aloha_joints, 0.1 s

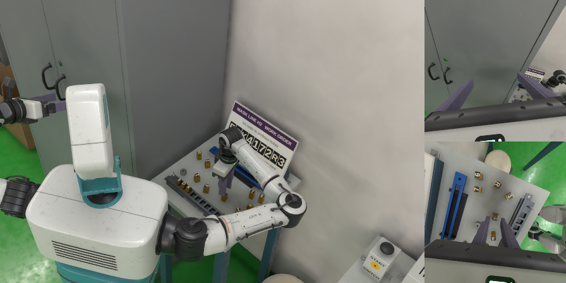R joints 77 54 -75 105 -96 96 158, 451 -262 66, 0 0 -100, -95 30 0, 30. L joints 31 72 30 142 92 -82 -126, 392 257 404, 85 -38 -37, -26 -90 34, 128. Torso joints 360. Base. Camera -614 -406 1405, 68 13 -72, 24 -97 5
[0.541, 1.262, 0.519, 2.481, 1.614, -1.429, -2.207, 1.00, 1.349, 0.937, -1.317, 1.840, -1.678, 1.676, 2.755, 0.24, 0.360, 0.000, 0.000, 0.000]

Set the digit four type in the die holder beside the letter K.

[0.541, 1.263, 0.519, 2.481, 1.614, -1.429, -2.207, 1.00, 1.343, 0.936, -1.321, 1.840, -1.687, 1.669, 2.759, 0.24, 0.360, 0.000, 0.000, 0.000]
